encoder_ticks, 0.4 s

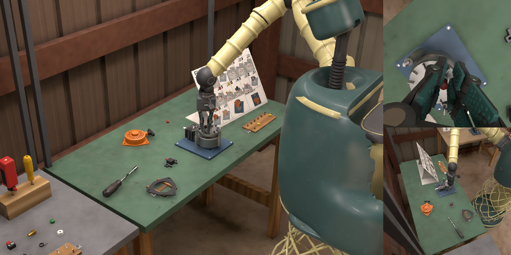R joints 127 29 35 116 -70 -48 -63, 654 -146 131, 0 0 -100, 81 59 0, 12. Torso joints 707. Base. Camera -509 1472 1279, 53 -69 -50, -79 -61 0
3495,2380,2448,3370,1256,1499,1329,12,707,0,0,2048

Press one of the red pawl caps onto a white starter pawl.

3485,2383,2451,3368,1245,1499,1334,0,708,0,0,2048
